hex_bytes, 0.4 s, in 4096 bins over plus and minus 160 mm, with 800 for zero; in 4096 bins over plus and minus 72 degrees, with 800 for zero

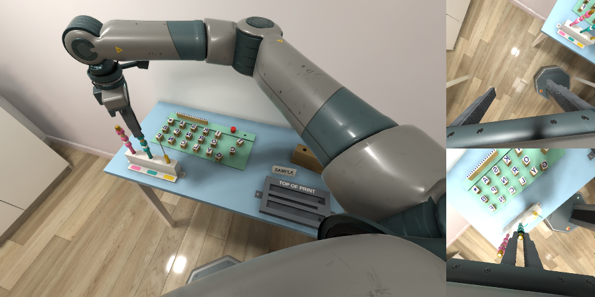R -264 425 390, 0 100 0, 38 0 -92, 14. L -554 256 114, 0 100 0, 94 0 35, 128. Base. Camera 645, 0 80 60, 100 0 0

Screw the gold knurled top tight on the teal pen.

8068028017FE800BBAED3800800800800800800000800800800
